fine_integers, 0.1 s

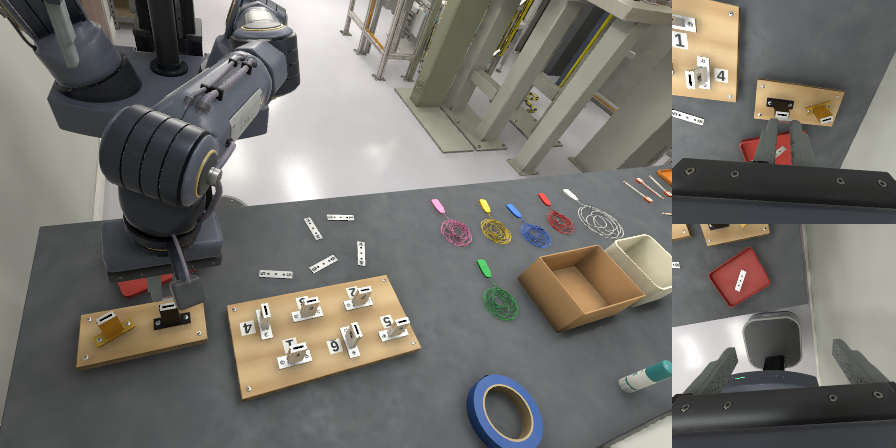R 427 -127 317, 0 0 -100, 0 -100 0, 110. L 663 27 140, -5 -11 -99, 17 -98 10, 14. Camera 930 92 575, -60 31 -73, 24 95 20
42722,-12712,31746,31416,-10,-32,11000,66270,2736,14002,30236,2503,-825,1374

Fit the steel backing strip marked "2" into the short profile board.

42720,-12719,31746,31416,-11,-18,11000,66263,2723,13568,30249,2452,-792,34
